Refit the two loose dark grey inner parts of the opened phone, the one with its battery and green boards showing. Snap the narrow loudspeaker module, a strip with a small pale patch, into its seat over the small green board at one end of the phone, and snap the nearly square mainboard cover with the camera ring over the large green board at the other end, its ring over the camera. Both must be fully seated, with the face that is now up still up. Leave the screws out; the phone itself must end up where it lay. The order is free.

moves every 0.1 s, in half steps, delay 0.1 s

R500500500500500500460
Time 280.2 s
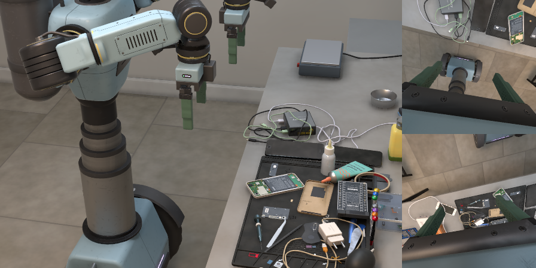C530 R493668557501600500523500597110e421632547 L519674652500600500477500403110e511634725

R503504505500504500460
R509512512500510500460
R518520520500516500460
R526526528500522500460
R533536539500530500464
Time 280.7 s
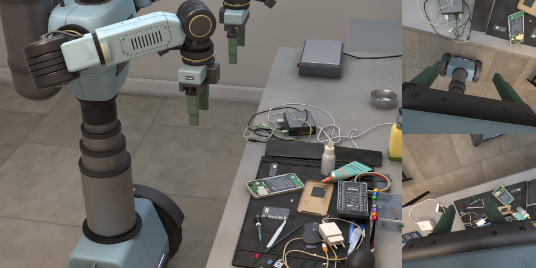C530 R496671561501600500532500595054e423632548 L519674652500600500477500403110e511634725

R542544547500536500500
R545548550500540500500e547502512
R545548550500542500500
R545548550502542499500
R545548552502542499500
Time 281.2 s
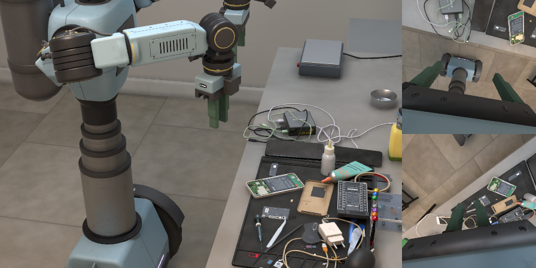C530 R507683573500600500563500578025e434631551 L519674652500600500477500403110e511634725

R545548552499542498500
R545548550499542498500
R545548550500542500500
R545548550500542500500e557516528
R546548550500540500500e557524528
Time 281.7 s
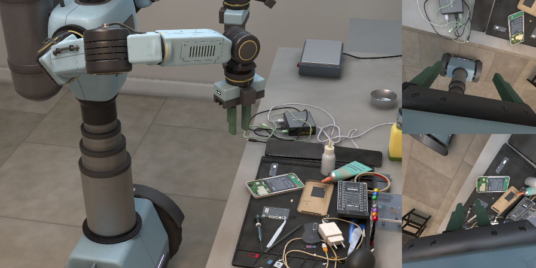C530 R519696587500600500588501547025e449631558 L519674652500600500477500403110e511634725

R545548550502540499500e555516535
R545548552499542498500e555512541
R545548552499542498500e553516544
R545548552500542500500e552520546
R545548550500542500500e550522549
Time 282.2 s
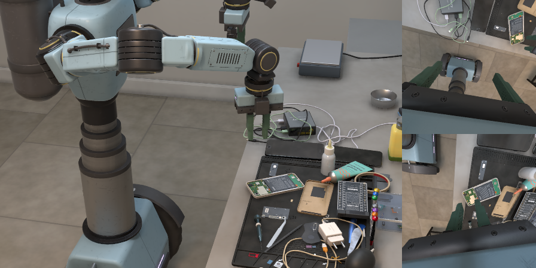C530 R532709601500600500599500510025e465636569 L519674652500600500477500403110e511634725

R540552547500538500500e546526548
R533560539500532500500e540534541
R526570528500524500500e532538533
R520574521499518498500e528540528
R512566513499510498500e519538518
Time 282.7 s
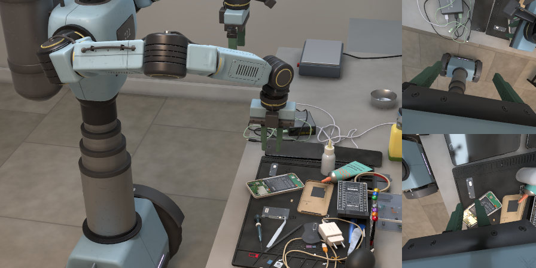C530 R541726611499600500598501480025e477644581 L519674652500600500477500403110e511634725

R503548505e508526506
R500526500e505514503
R500508500502500499500e502506499
R500502500
hold
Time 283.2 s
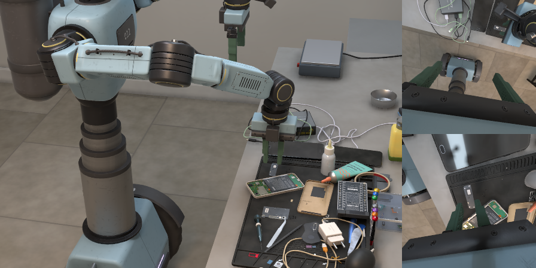C530 R542735613500600500597500477025e480651583 L519674652500600499477500403110e511634725

hold
R502512501
R505530503500502500500
R505536503
R502528501
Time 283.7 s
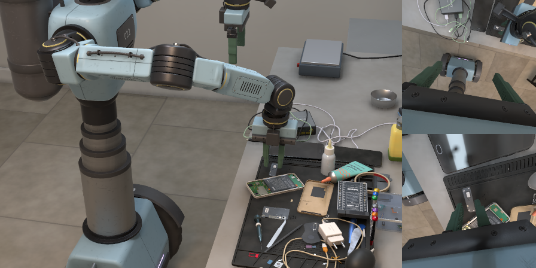C530 R543739613500600500597500476025e481653584 L519674652500600500477500403110e511634725

R500520500e504522499
R500520500e501522498
R499518498e499518496
hold
hold
